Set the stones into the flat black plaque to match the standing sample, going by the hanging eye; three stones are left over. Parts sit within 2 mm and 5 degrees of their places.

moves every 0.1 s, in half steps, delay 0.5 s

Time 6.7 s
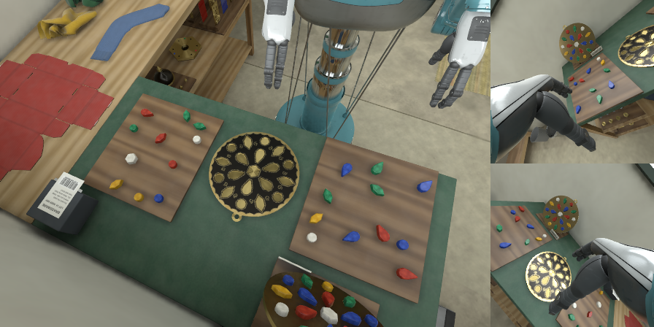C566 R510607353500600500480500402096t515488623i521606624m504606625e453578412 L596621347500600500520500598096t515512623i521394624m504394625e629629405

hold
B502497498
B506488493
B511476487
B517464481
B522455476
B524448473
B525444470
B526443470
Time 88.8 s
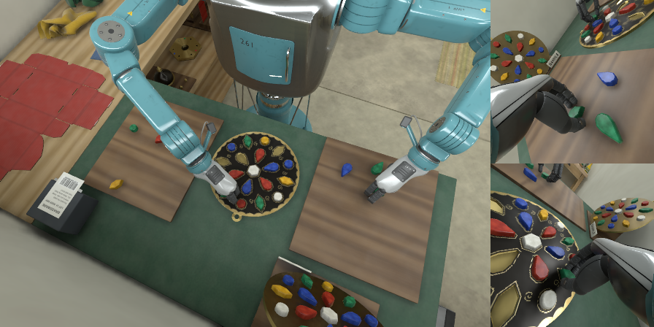C566 R474678305500600500571500430016t515530624i521561625m504560625e415609375 L577677304500600500577500564034t515478624i521429625m504429625e636615375

Rt501509498i499495499m500496499 Lt499500500i500506500m500505500
Rt501510497i500494498 Lt500497499i500502499m500501499
Rm501495498 Lt500492498i500504498m500501499
Rt501507498i500496498m501497498 L500500500t501487497i500504498m500501499
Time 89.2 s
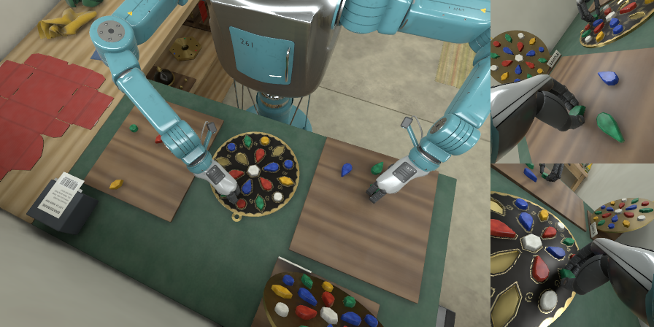C566 R474678305500600500571500430016t515530624i522560625m504560625e415609375 L577677303500600500577500564021t515471625i521436626m504435625e636615375

R500504500500504500500t500503500i500499500m500499500 L500490500t501488497i500506498m500502499
R500504500500506500500t500499500i499501500m499501500 L500478500500502500500i499507498m500504499
R500504502500500500500i499501500m499501500 L492468504500506500500
R498504502500490500500t500498500i500502500m500502500 L482466509500512500500t501491498
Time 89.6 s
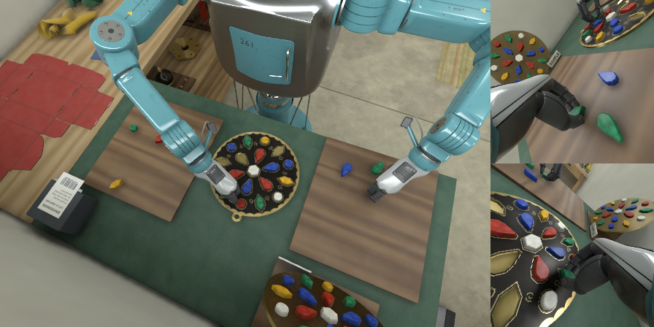C566 R475678305500600500571500430016t515530624i521560625m503560625e415609375 L577677303500600500577500564018t515472625i521439626m504438625e636615375

R498504500t500497500i500503500m500503500 L467474516500522500500t501493498i500505499m500503499
R500504500500500500500t500493500i500507500m500508500 L455484522500532500500
R500504500t500491500i500510500m501510500e502490500 L445494527500540500500
R500502500t500491500i500510500m501510500 L438498531500544500500
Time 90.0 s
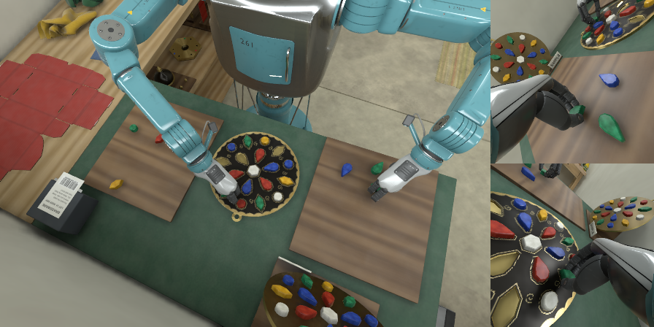C566 R475678305500600500570500428018t515529624i521561625m503561625e415608375 L577674303500600500577500563017t515469624i521438625m504438625e636615376

R498490500 L436500533502546502500
R496478500t501496501i500504501 L436500535502546502500
R482462501500502500500t501502500i500502500 L436500533500546500500
R464458502t501508500i500497500m500498500 L436500533500546500500
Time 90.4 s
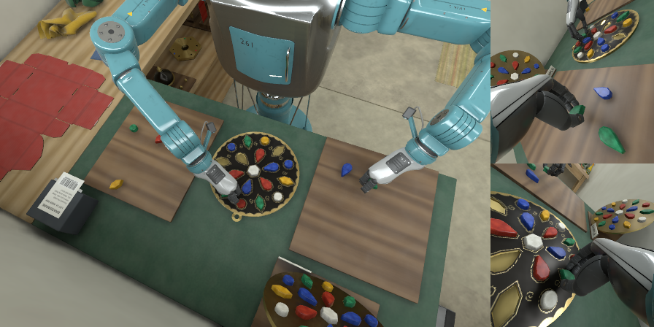C566 R475678305500600500572500431025t515526624i521566625m503566625e415610375 L570669307500600500587500548017t516470624i521438626m504438626e635614374

R434468505500504500500t500503500i500498500 L434500533500544500500
R406484507502506500500t500501500i500499500m500499500 L436500533500544500500
R383494510502506500500t500504500i500497500m500498500e440504547 L436500535502546500500e457480440
R371498510500506498500t499500500i500499500m499500500e442508549 L436500533502546500500
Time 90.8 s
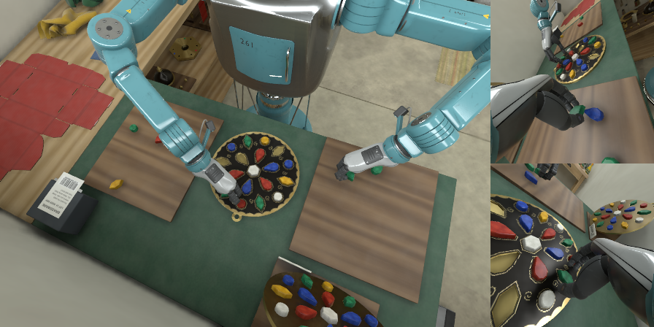C566 R474675305500600500572500430041t515518624i521574625m504574625e414607376 L556669314500600500598500517017t516470624i521438626m504438626e632612365

R367500510500506500500t500504500i500497500m500499500e448512550 L436498531500544502500
R367500512500508500500t499499500i500499500m500498500e454516548 L436500533500544502500
R367500512502508500500t500499500e464516540 L436500533500546500500
R367500512502506500500m500499500e472516535 L436500533500546500500
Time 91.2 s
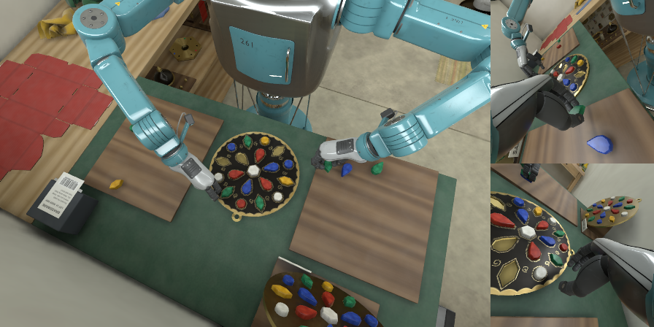C566 R458669306500600500569500428035t516523624i521573625m504573625e406605381 L543669321500600500599500484017t516470624i521438626m504438626e626610353

R367504512500506500500e476516531 L436504533500544500500
R369504512500508500500 L440510531502542500500t499492498i500506498
R381504510 L449520528502536502500
R400506507500506502500 L461526520500528502500
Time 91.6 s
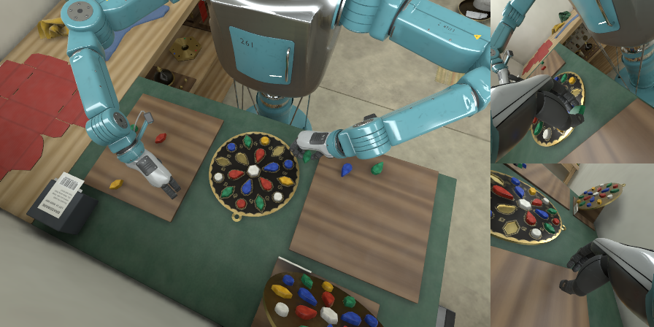C566 R431669309500600500566500425031t515525624i521570625m504571625e395608391 L530669328500600500588500453017t516470624i521438626m504438626e616606340

R432506505 L477526513500518502500t500491497
R458504504 L490520506500508500500t501492498
R480502501 L496512502i499505499
hold
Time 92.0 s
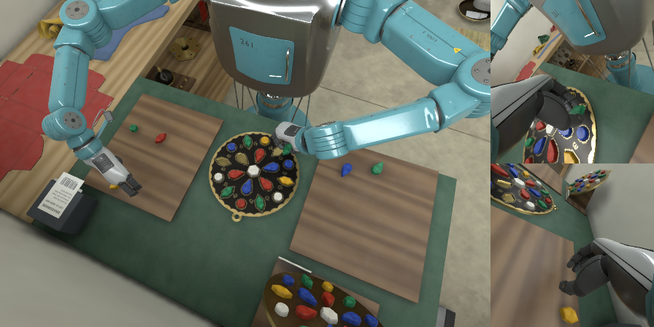C566 R403670311501600500562500421032t515524624i521570625m504570625e390611398 L517670335500600501569500428017t515470624i521438625m504438626e600604329

hold
hold
R504512502500498500500 L502502500
R504526504500494500500 L502506500498498500500
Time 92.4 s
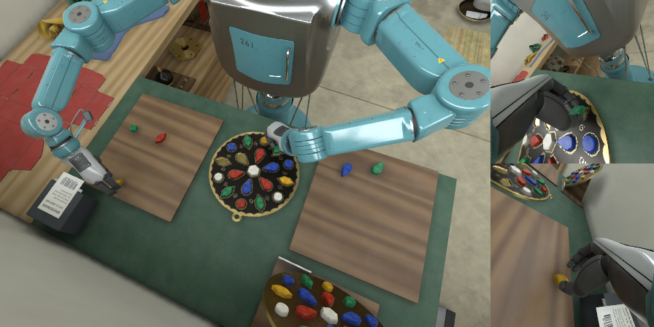C566 R390670312500600500560500420032t515524624i521570625m504570625e390614398 L512675337500600501561501421017t515470624i521438625m504438626e592607324

R502532502 L500510500
R502528500 L500512500
R502518500 L500510500
hold
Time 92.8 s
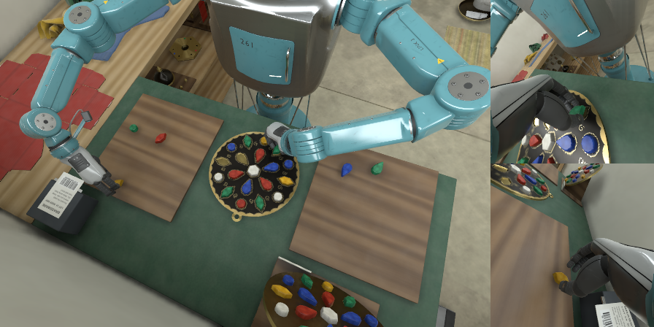C566 R390671312500600500560500420032t515524624i521570625m504570625e391614397 L512676337500600501561501421017t515470624i521438626m504438626e591607324

hold
R498500498t500502500i500498500m500498500 L500502500500494500500t500494499i500504499
R496500496t500505500i500495500m500495500 L500502500500492500500t500498500i500501500m500501500
L500502500500500500500t500501500i500499500m500499500e498494500
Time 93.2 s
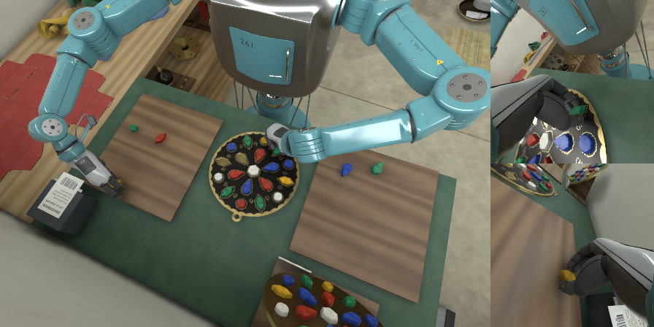C566 R391677313500600500562500422032t515524624i521570625m504570625e391617397 L512678337500600500562500421017t515470624i521438626m504438626e592608324

Rt500504500i500495500m500495500 L500502500500510500500i500498500m500498500
Rt500504500i500495500m500495500 Lt500502500i500498500m500498500
Rt500504500i500495500m500495500 L500502500500500500500t500502500i500497500m500497500
R500500500t500499500i500497500m500495500 Lt500506500i500492500m500494500
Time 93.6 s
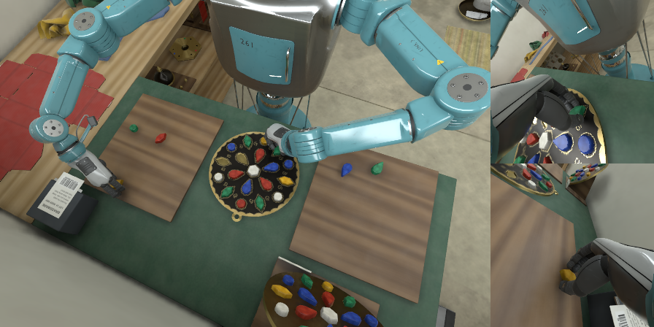C566 R390677312500600500562500422030t515524624i521569625m504569625e391618397 L512678337500600500564500423017t515470624i521439626m504438625e592608324

Rt500503499m500500499 L502500498t500509500i500489500m500492500
Rt500507498i500497499m500500499 L502490498t500510500i500489500
Rt501512497i500495498m500499499 L502476498i500492500
R500490500 L506464498500498500500t500500499i500499500
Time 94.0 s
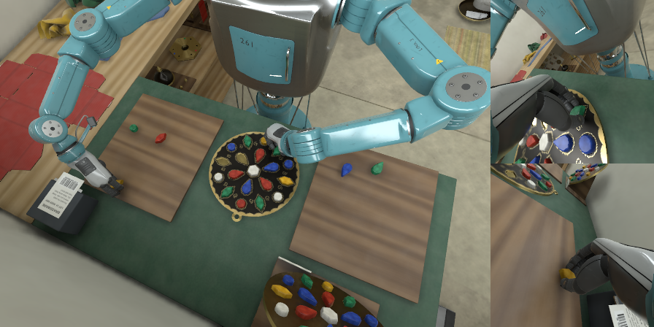C566 R390677312500600500562500422019t515529624i521563625m504563625e392618396 L512678337500600500561500421020t515472624i521437626m504436626e591607324

R502478500i500493498m500496499 L514460495500496500500t500497500i500503500
R514466503500504500500 L528468491500494500500i500504500
R532464506500510500500e477466529 L541484486500494500500
R558472511500520500500 L551494482500492500500e549496526
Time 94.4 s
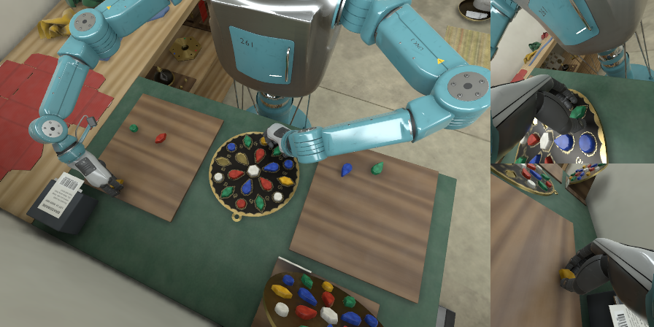C566 R390677312500600500562500422018t515529624i521562626m504563625e392618396 L513676337500600500562500421039t515481624i521426626m504428626e591607324

R579484516500530500500 L555498481500490500500
R599494521500536500500 L555500481502490500500
R611498523500538500500 L555502481502490498500
R613500524500538498500 L555502481500492498500
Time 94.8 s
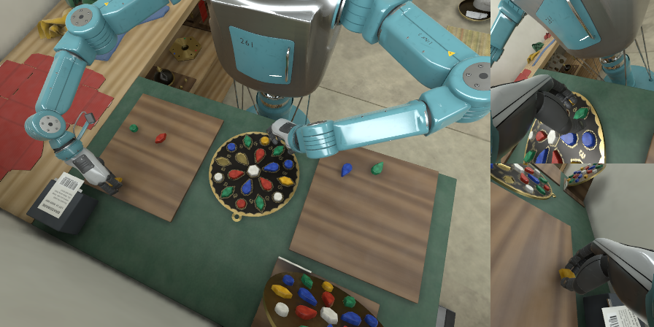C566 R392672312500600500561500421017t515530624i522562625m504562625e391616397 L517669335500600500564500423037t515479624i521427626m504428626e596604327

R609500525500538496500e511466488 L553500481500492500500
R609500525502540498500e517484475 L553500481500490500500
R611500523500542498500 L553500481500490498500
R613498520500542498500 L557500481500490498500
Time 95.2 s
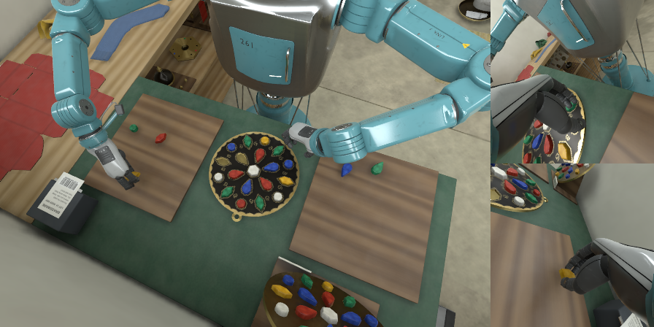C566 R409669316499600500542501409017t515530624i522562625m504562625e386607405 L528669331499600501569501428036t515479624i521428626m504428626e606605333

R613498520500542498500 L557500479500490500500
R613502522500540500500e562504425 L557502481500490500500
R611508521500540500500e578502420 L555502481500492500500
R595518521500534500500 L551502480498492498500
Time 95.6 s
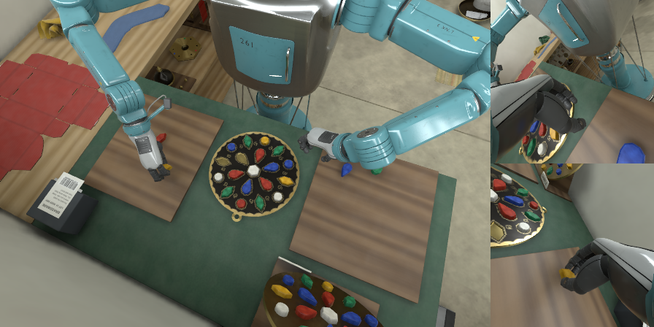C566 R432669321499600501516501401017t515530624i522562625m504562625e387600403 L539669328500600501574501433036t515479624i521428626m504428626e615606340

R575526516500528500500 L545504484500492498500
R548530510500518500500 L533504490500494498500
R524524505500510500500 L518504493500496500500
R508514502 L508502494
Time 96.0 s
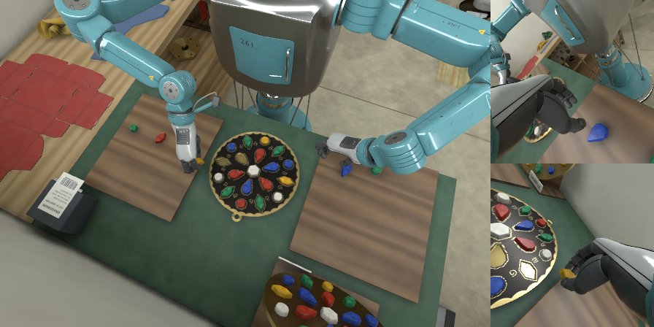C566 R455670326500600501487501401017t515530624i522562625m504562625e397600390 L551669323500600501579501438036t515479624i521428626m504428626e622608347

hold
L500500500
R500500500
hold
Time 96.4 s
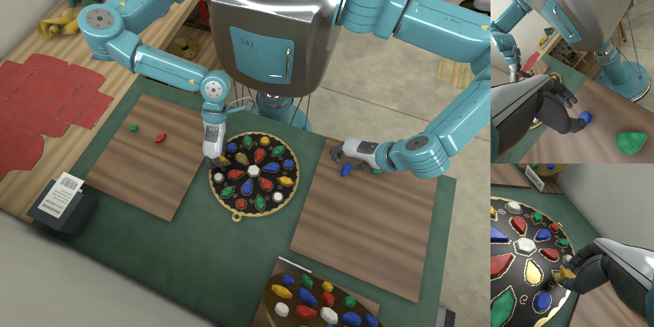C566 R469675328500600500470500405017t515530624i522562625m504562625e411604378 L559670320500600500581500442036t515479624i521428626m504428626e626609352

R500500500500502500500 L502504502500502500500
R500502500500506500500 L504516502500506500500
R500506500498508500500 L504528502500506500500
R500512500 L502532502500504500500
R500514500 L500526500
L500514500
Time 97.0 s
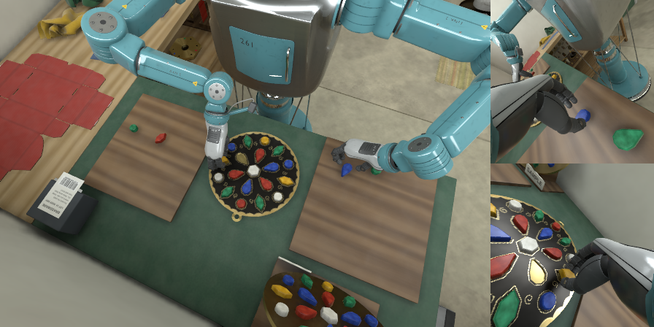C566 R470676329500600501469501405017t515530624i522562625m504562625e412605377 L560670320500600501582500443036t515479624i521428626m504428626e626609353

hold
hold
R500502500502504500500t501508498i499494498 L498500498t500499500i500502500m500502500
R500502500502508500500t500503499i500498499m500499499 L498500496t500496500i500505500m500506500
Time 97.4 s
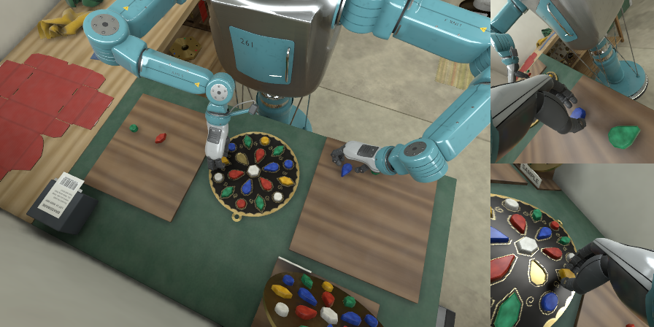C566 R470677329500600500465500406017t515530624i522562625m504562625e413606377 L561675320500600501580500440036t515479624i521428626m504428626e625610352

R500502500500500500500t500499500i500501500m500501500 L498500496t500495500i500505500
R500502500500490500500t500499500 Lt500495500i500506500m500506500
Rt500498500i500502500m500502500 Lt500496500i500506500m500506500
R500502500500500500500t500498500i500503500m500503500 Lt500496500i500506500m500506500
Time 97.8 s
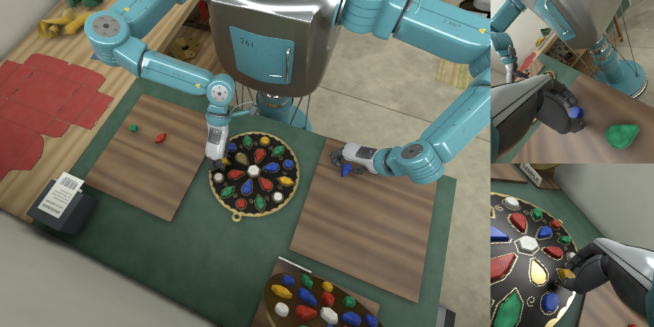C566 R470678329500600500465500406017t515530624i522562625m504562625e413607377 L561677320500600500580500440036t515479624i521428626m504428626e625610351

Rt500496500i500506500m500505500 Lt500498500i500506500m500503500
R500500500t500491500i500510500m500507500 Lt500497499i500502499m500501499
R500490500t500490500i500510500e500486500 Lt500493498i500504498m500502498
R498476500t500492500i500509500 L500498500t501488497i500505498m500503498
